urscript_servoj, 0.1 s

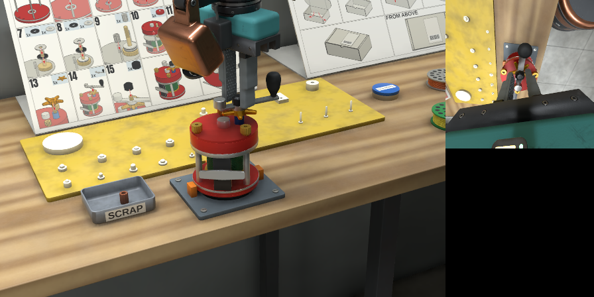R joints -28 0 104 0 76 -62, 577 279 143, 0 0 -100, -100 -1 0, 24. Base. Camera -62 898 515, 66 -60 -45, -69 -73 -3
servoj([-0.4960, -0.0082, 1.8175, -0.0029, 1.3274, -1.0837])
rq_move(199)
set_base([0.000, 0.000, 0.0000])

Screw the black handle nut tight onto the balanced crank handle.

servoj([-0.4958, -0.0078, 1.8179, -0.0027, 1.3275, -1.3369])
rq_move(234)
set_base([0.000, 0.000, 0.0005])
